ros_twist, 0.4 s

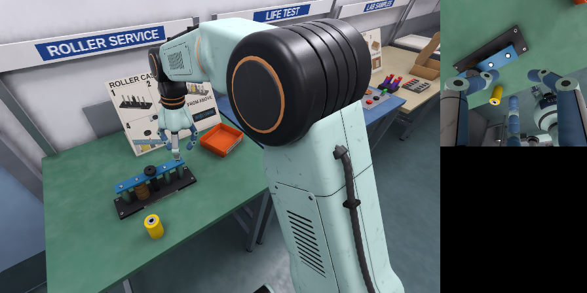R 487 20 175, -5 8 -100, -86 -51 1, 51, tips 0 -34 146, 29 17 146, -29 17 146. Base. Camera 45 164 605, 61 -41 -68, -56 -83 0

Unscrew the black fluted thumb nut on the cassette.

twist: {linear: {x: 0.048, y: 0.192, z: -0.016}, angular: {x: -0.18, y: -0.09, z: -0.15}}
gripper: {position: 0.051}
thumb: {thumb_x: 0.000, thumb_y: 0.000, thumb_z: 0.000}
index: {index_x: 0.000, index_y: 0.000, index_z: 0.000}
middle: {middle_x: 0.000, middle_y: 0.000, middle_z: 0.000}
cmd_vel: {linear: {x: 0.000, y: 0.000}, angular: {z: 0.000}}
